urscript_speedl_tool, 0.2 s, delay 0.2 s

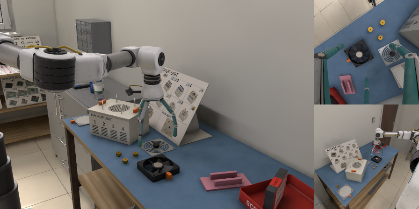R -17 510 1061, -1 100 1, 46 0 89, 160, tips 0 -86 199, 75 43 200, -75 43 199. Base. Camera 1463, 0 35 94, 100 -1 0

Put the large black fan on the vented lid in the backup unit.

speedl(in_tool([-0.052, -0.032, 0.083, 0.01, 0.00, -0.05]), a=5)
rq_move(22)
set_thumb([0.000, 0.000, 0.000])
set_index([0.000, 0.000, 0.000])
set_middle([0.000, 0.000, 0.000])
set_base([0.000, 0.000, 0.00])
